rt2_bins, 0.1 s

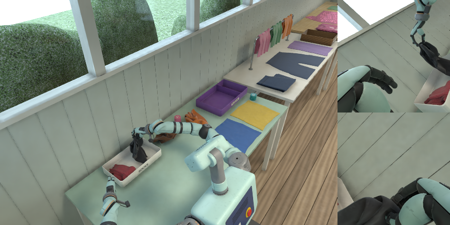R 721 -76 227, 37 13 -92, 87 32 39, 3, tips 11 35 102, 17 50 104, 4 52 105. L 564 238 206, 50 -36 -79, -65 45 -62, 52, tips 13 -7 105, 18 -72 105, 3 -72 105. Base. Camera -223 630 1267, 55 -59 -59, -76 -65 -5

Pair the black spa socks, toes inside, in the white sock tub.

0 133 127 124 128 127 128 255 128 128 128 128 128 128 128 128 128 128 128 128 128 128 128 90 128 128 128 128 128 128 128 128 128 128 128 128
